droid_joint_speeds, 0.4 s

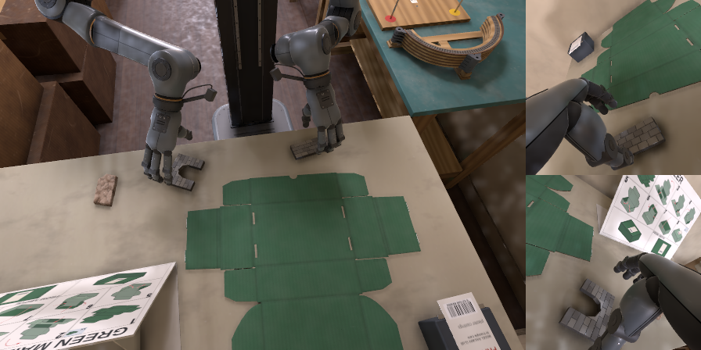R joints 8 63 -40 129 12 -84 89, 479 -274 871, 0 -1 -100, 86 -52 0, 96, tips 17 -21 118, 30 113 119, 6 115 120, -19 115 116. L joints 5 12 -40 117 -18 -92 54, 481 83 875, -1 0 -100, -97 -24 1, 71, tips 17 -3 123, 28 -91 125, 6 -91 125, -17 -91 121. Torso joints 677. Base. Camera 899 -140 1520, -45 9 -89, 19 98 1

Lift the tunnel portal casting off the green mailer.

[-0.02, -0.15, -0.17, -0.25, -0.21, 0.17, 0.05, 0.00, 0.000, 0.016, 0.008, -0.002, -0.013, 0.008, 0.000, -0.013, 0.008, 0.003, -0.018, 0.010, -0.14, 0.14, -0.05, -0.09, 0.12, 0.40, -0.12, 0.25, 0.000, 0.000, 0.000, 0.000, 0.000, 0.000, 0.000, 0.000, 0.000, 0.000, 0.000, 0.000, 0.000, 0.000, 0.000, 0.000]
